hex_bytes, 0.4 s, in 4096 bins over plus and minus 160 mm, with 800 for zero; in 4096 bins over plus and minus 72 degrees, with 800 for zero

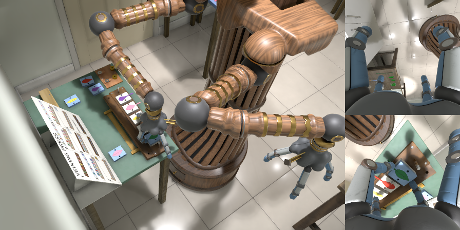R -19 1329 770, 0 100 0, -82 0 -57, 65, tips 0 -42 179, 137 0 165, 0 43 180, -137 0 165. L 514 1039 483, 0 100 0, -95 0 32, 195, tips 0 110 179, 110 0 179, 0 -110 179, -110 0 179. Camera 1383, 5 83 56, 100 -6 0

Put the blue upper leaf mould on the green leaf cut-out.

8018057FA8008008009D38007B77FF81B8007F280083C8047E58007F2800800800800800800000800800800800800800800800800800800800
